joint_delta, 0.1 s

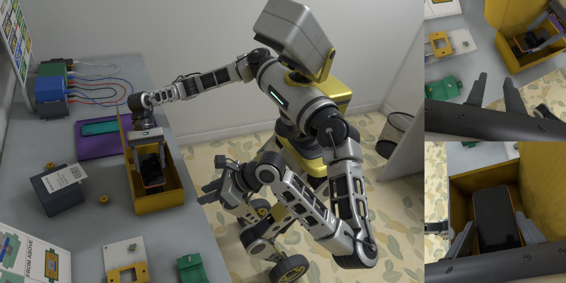R joints 61 23 -49 79 -96 80 -43, 529 -24 80, 4 64 -76, 100 -6 1, 69. L joints 36 58 -15 129 -105 81 11, 439 210 171, 55 -43 -72, -62 -79 0, 30. Torso joints 284. Base. Camera 664 689 817, -33 -68 -66, -92 38 7

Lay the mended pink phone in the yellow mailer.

R475501491494491477480490 L500500500500500500500500 B500500500
